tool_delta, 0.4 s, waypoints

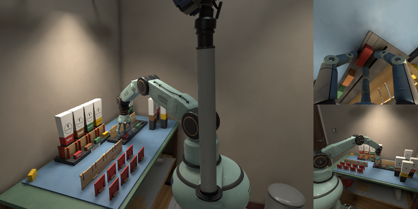R -214 632 1350, 3 100 -1, -95 3 32, 46, tips 0 -31 147, 26 16 147, -27 16 146. Base. Camera 693, 0 29 96, 100 -1 0

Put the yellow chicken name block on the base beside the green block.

R522504472498501511514t500493500i506503500m494504500
